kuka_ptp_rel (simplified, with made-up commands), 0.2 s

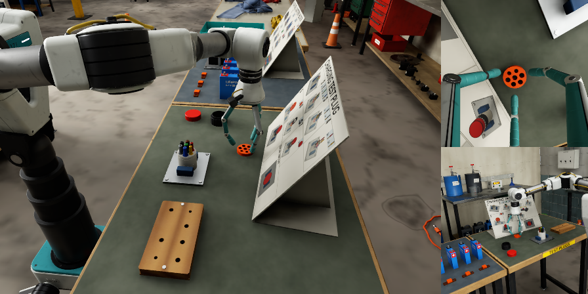R joints 103 7 -105 80 101 -79 -48, 637 76 33, 0 0 -100, -48 88 0, 62, tips 0 -37 199, 32 19 200, -32 18 199. Torso joints 307. Base. Camera 626 -654 545, -7 80 -59, 100 9 0

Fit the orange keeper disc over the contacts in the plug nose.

PTP_REL {A1 -0.62, A2 0.34, A3 -0.77, A4 0.89, A5 -0.92, A6 1.39, A7 0.60}
GRIP(62.2)
